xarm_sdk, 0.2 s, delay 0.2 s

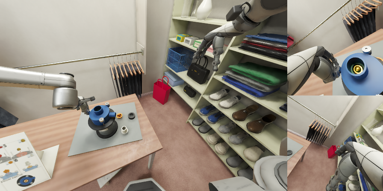R 498 -322 528, 0 0 -100, 100 0 0, 104, tips 9 -10 133, 25 112 135, 7 113 135, -11 113 131. L 546 288 228, 0 1 -100, -91 -41 0, 13, tips 16 -36 133, 25 -69 135, 5 -62 133, -11 -47 60. Base. Camera 136 -10 699, 73 -10 -68, -13 -99 0
right.set_servo_cartesian([498.2, -322.3, 527.9, -179.9, -0.1, 90.0])
right.set_gripper_position(850)
right.move_thumb(8.8, -10.0, 133.1)
right.move_index(24.9, 112.2, 134.9)
right.move_middle(6.5, 112.7, 135.3)
right.move_ring(-11.4, 113.1, 131.3)
left.set_servo_cartesian([545.8, 287.7, 227.5, -179.9, 0.4, -65.7])
left.set_gripper_position(107)
left.move_thumb(16.3, -36.5, 133.0)
left.move_index(25.0, -69.5, 135.2)
left.move_middle(5.5, -62.1, 133.5)
left.move_ring(-10.6, -46.6, 60.4)
base.move(0.0, 0.0, 0.0)

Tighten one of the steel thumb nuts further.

right.set_servo_cartesian([498.9, -322.5, 527.6, -179.9, -0.1, 90.0])
left.set_servo_cartesian([546.9, 287.0, 228.1, -180.0, 0.1, -78.0])
left.set_gripper_position(3)
left.move_thumb(18.4, -74.4, 113.9)
left.move_index(21.3, -41.4, 124.2)
left.move_middle(5.5, -48.5, 126.8)
left.move_ring(-10.6, -46.1, 60.5)
base.move(0.0, -0.1, 0.0)
